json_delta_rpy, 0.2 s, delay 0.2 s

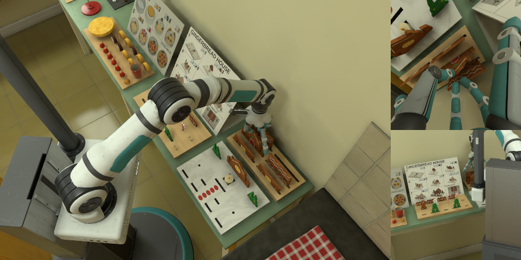R 574 411 163, -1 0 -100, 79 61 -1, 17, tips 0 -17 146, 112 -36 130, 10 14 147, -10 13 147, -113 -37 129. Base. Camera 463 -302 1370, -9 50 -86, 99 9 -6

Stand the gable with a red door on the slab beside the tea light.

{}
